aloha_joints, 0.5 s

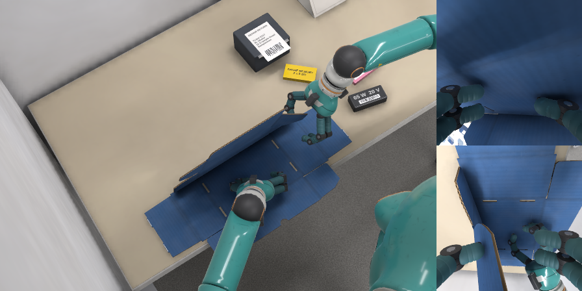R joints 67 66 -46 120 -100 68 83, 466 -115 927, 23 45 -86, -94 32 -9, 52, tips 0 -35 132, 12 34 133, -12 34 133. L joints 67 50 -66 108 -124 42 115, 492 9 812, 32 -59 -74, 79 60 -14, 51, tips 0 35 131, 12 -34 133, -12 -34 133. Torso joints 451. Base. Camera 32 544 2315, 36 -32 -88, -77 -63 -9
[1.165, 0.878, -1.153, 1.889, -2.159, 0.742, 2.012, 0.41, 0.000, 0.035, 0.131, 0.012, -0.034, 0.133, -0.012, -0.034, 0.133, 1.169, 1.144, -0.795, 2.096, -1.740, 1.180, 1.446, 0.41, 0.000, -0.035, 0.132, 0.012, 0.034, 0.133, -0.012, 0.034, 0.133, 0.451, 0.000, 0.000, 0.000]

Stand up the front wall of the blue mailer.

[1.162, 0.875, -1.159, 1.878, -2.143, 0.737, 2.005, 0.43, 0.000, 0.038, 0.132, 0.012, -0.034, 0.133, -0.012, -0.034, 0.133, 1.153, 1.146, -0.806, 2.149, -1.798, 1.171, 1.483, 0.39, 0.000, -0.032, 0.131, 0.012, 0.034, 0.133, -0.012, 0.034, 0.133, 0.450, 0.000, 0.000, 0.000]
